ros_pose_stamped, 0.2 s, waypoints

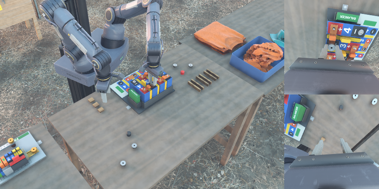R 371 -366 216, 1 0 -100, 34 -94 0, 57. L 494 -106 153, 0 0 -100, -95 31 0, 24. Base. Camera 992 -1107 1213, -34 60 -72, 87 49 0
right_pose: {position: {x: 0.3708, y: -0.3660, z: 0.2160}, orientation: {x: -0.985, y: -0.171, z: -0.004, w: 0.001}}
right_gripper: {position: 0.0569}
left_pose: {position: {x: 0.4936, y: -0.1056, z: 0.1532}, orientation: {x: -0.589, y: 0.808, z: 0.000, w: 0.002}}
left_gripper: {position: 0.0243}
base: {forward: 0.0000, left: 0.0000, turn_left: 0.000}

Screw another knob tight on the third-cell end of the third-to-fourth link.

right_pose: {position: {x: 0.3704, y: -0.3656, z: 0.2158}, orientation: {x: -0.985, y: -0.175, z: -0.002, w: 0.001}}
left_pose: {position: {x: 0.4936, y: -0.1057, z: 0.1531}, orientation: {x: -0.376, y: 0.927, z: 0.000, w: 0.002}}
left_gripper: {position: 0.0002}
